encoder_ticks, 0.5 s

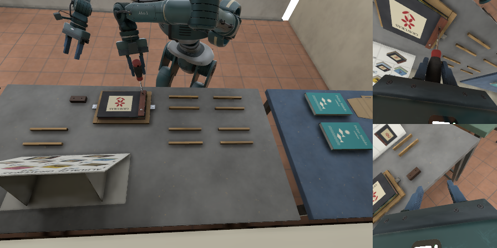R joints 80 91 -82 132 55 -56 -129, 451 -358 997, 70 0 -71, 1 -100 0, 60. L joints 122 2 -106 100 100 -95 139, 411 11 1051, 33 38 -86, -75 66 0, 33. Torso joints 379. Base. Camera 814 436 1583, -48 -21 -85, -51 86 7
2959,3084,1113,3546,2678,1410,582,60,3431,2070,842,3183,3188,963,3633,33,379,0,0,2048

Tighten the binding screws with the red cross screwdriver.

2959,3083,1114,3546,2679,1409,582,60,3429,2137,862,3292,3095,1031,3461,0,379,0,0,2048
